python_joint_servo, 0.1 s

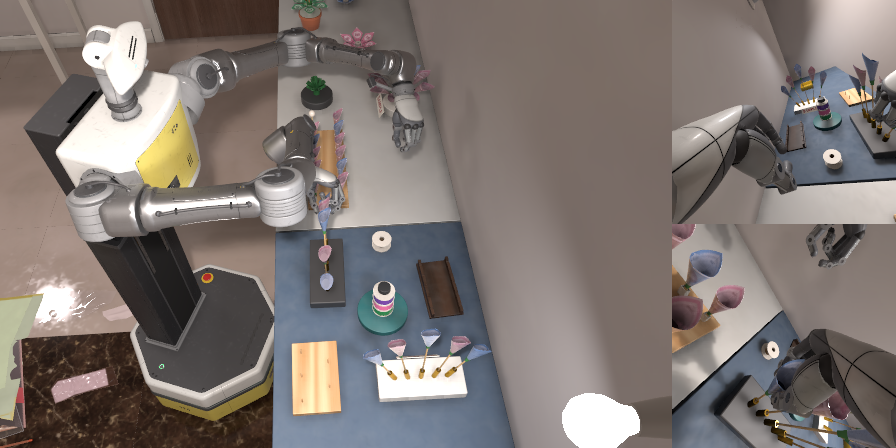R joints 98 3 -91 95 -125 90 -96, 455 160 161, 13 -37 -92, 91 41 -4, 22, tips 15 29 134, 26 65 136, 6 70 135, -11 44 71. L joints 30 68 -17 98 109 -64 -26, 622 366 244, -4 -34 -94, -64 73 -24, 4, tips 17 -36 122, 18 -65 124, 7 -47 80, -11 -44 71. Torso joints 742. Base. Camera 811 -779 1397, -20 57 -79, 96 29 -3
right.servo_j([1.712, 0.057, -1.581, 1.655, -2.182, 1.568, -1.679])
right.gripper.move(0.022)
right.move_thumb(0.015, 0.029, 0.134)
right.move_index(0.026, 0.065, 0.136)
right.move_middle(0.006, 0.070, 0.135)
right.move_ring(-0.011, 0.044, 0.071)
left.servo_j([0.524, 1.187, -0.292, 1.719, 1.894, -1.124, -0.449])
left.gripper.move(0.004)
left.move_thumb(0.017, -0.036, 0.122)
left.move_index(0.018, -0.065, 0.124)
left.move_middle(0.007, -0.047, 0.080)
left.move_ring(-0.011, -0.044, 0.071)
torso.move(0.742)
base.move(0.000, 0.000, 0.000)

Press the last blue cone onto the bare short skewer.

right.servo_j([1.712, 0.029, -1.583, 1.632, -2.183, 1.626, -1.598])
right.gripper.move(0.013)
right.move_thumb(0.016, 0.034, 0.134)
right.move_index(0.026, 0.059, 0.135)
right.move_middle(0.006, 0.065, 0.135)
right.move_ring(-0.011, 0.044, 0.072)
